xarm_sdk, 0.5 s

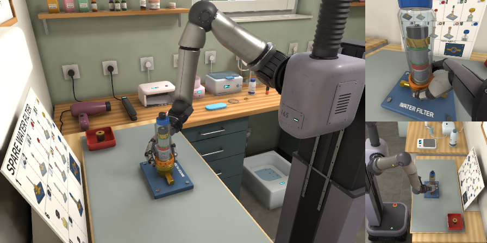R 465 -129 72, 9 75 -66, 99 -12 1, 52, tips 10 5 104, 19 70 105, 5 69 105, -8 34 49. Base. Camera 653 501 533, -33 -83 -45, -93 37 -1
arm.set_servo_cartesian([465.3, -129.3, 71.8, 179.2, -48.7, 84.0])
arm.set_gripper_position(544)
arm.move_thumb(10.4, 5.2, 104.5)
arm.move_index(19.4, 69.8, 105.2)
arm.move_middle(5.1, 68.9, 105.2)
arm.move_ring(-8.1, 33.7, 49.5)
base.move(0.0, 0.0, 0.0)

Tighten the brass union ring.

arm.set_servo_cartesian([462.0, -127.8, 71.1, 179.8, -47.8, 25.0])
arm.set_gripper_position(385)
arm.move_thumb(16.7, 30.3, 101.4)
arm.move_index(19.5, 62.0, 104.3)
arm.move_middle(5.3, 60.5, 103.3)
arm.move_ring(-8.1, 34.6, 48.1)
base.move(0.0, 0.2, 0.0)
